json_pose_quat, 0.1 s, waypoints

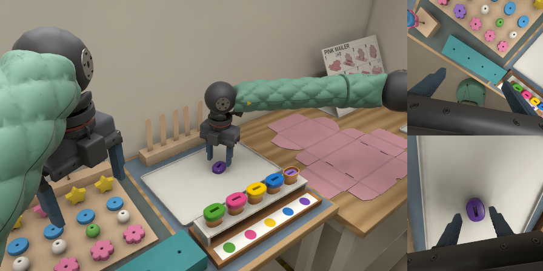R 879 -329 43, 0 0 -100, -100 -3 0, 54. L 858 125 273, 0 0 -100, 0 -100 0, 110. Camera 519 323 601, 45 -71 -54, -85 -53 -1
{"right": {"position": [0.879, -0.329, 0.043], "rotation": [0.000, 0.718, -0.696, -0.001], "gripper": 0.054}, "left": {"position": [0.858, 0.125, 0.273], "rotation": [0.001, -1.000, -0.001, 0.001], "gripper": 0.110}}

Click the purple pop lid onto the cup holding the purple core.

{"right": {"position": [0.879, -0.329, 0.039], "rotation": [0.002, 0.717, -0.697, -0.002]}, "left": {"position": [0.858, 0.124, 0.273], "rotation": [0.001, -1.000, 0.000, 0.001]}}
